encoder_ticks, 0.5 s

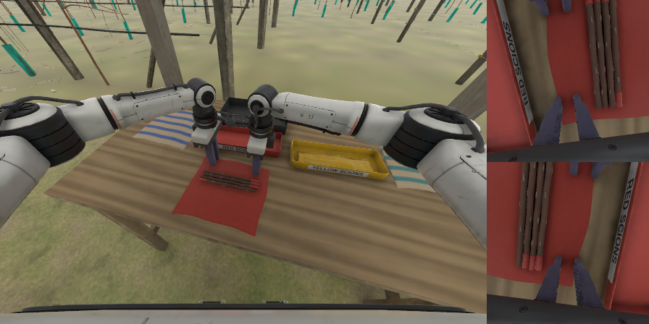R joints 84 14 -91 75 -96 86 -15, 517 -48 15, 0 0 -100, 97 -24 0, 23. L joints 86 19 -93 68 88 -84 -54, 559 110 14, 0 0 -100, -97 24 0, 22. Torso joints 354. Base. Head 0 49. Camera 148 0 470, 66 0 -75, 0 -100 0
2999,2213,1018,2904,960,3030,1875,23,3023,2264,986,2823,3047,1093,1431,22,354,0,0,2048,2048,2603

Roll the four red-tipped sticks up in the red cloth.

2996,2212,1016,2902,957,3026,1875,20,3019,2259,986,2812,3049,1092,1424,19,354,0,0,2048,2049,2603
